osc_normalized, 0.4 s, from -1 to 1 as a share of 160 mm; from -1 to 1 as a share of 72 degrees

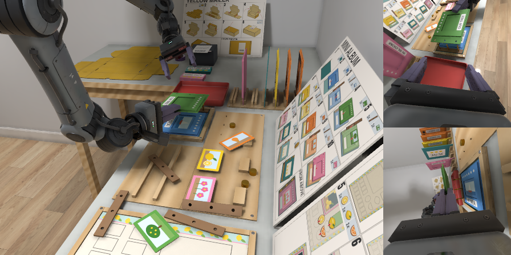R 199 -185 85, 90 42 -11, -8 -10 -99, 5. L 324 57 107, -14 -82 -55, -82 41 -40, 94. Base. Camera -50 -876 463, 34 79 -52, 90 -43 -5

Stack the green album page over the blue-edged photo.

[-0.006, 0.001, -0.064, 0.001, 0.002, -0.002, 1.00, 0.000, 0.000, 0.000, 0.000, 0.000, 0.000, -1.00, 0.000, 0.000, 0.000]
